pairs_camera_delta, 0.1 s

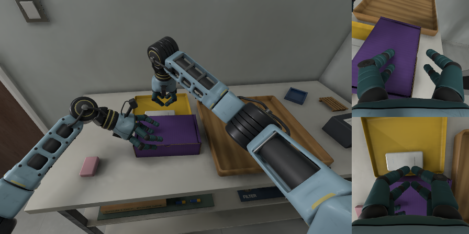R -45 -68 651, -4 51 86, 100 1 4, 1, tips 19 -8 130, 19 10 130, -19 9 130, -19 -8 130. L -72 60 553, 82 35 46, 22 55 -81, 61, tips 19 39 131, 19 -39 131, -19 -43 131, -19 39 131. Base. Head -16 42. Camera 520, 0 -74 -68

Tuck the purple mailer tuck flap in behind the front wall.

R: position x=+59 y=-5 z=-26 rotation rx=+2.9 ry=+0.0 rz=+6.7 grip=+25 thumb thumb_x=+0 thumb_y=-14 thumb_z=+1 index index_x=+0 index_y=+12 index_z=+1 middle middle_x=+0 middle_y=+13 middle_z=+1 ring ring_x=+0 ring_y=-13 ring_z=+1 | L: position x=+1 y=-4 z=-4 rotation rx=-1.3 ry=+0.1 rz=-0.2 grip=+1 thumb thumb_x=+0 thumb_y=+0 thumb_z=+0 index index_x=+0 index_y=+0 index_z=+0 middle middle_x=+0 middle_y=+3 middle_z=+0 ring ring_x=+0 ring_y=+0 ring_z=+0 | base forward=+0 left=+0 turn_left=+0.0 | head pan=+0.1 tilt=+0.0
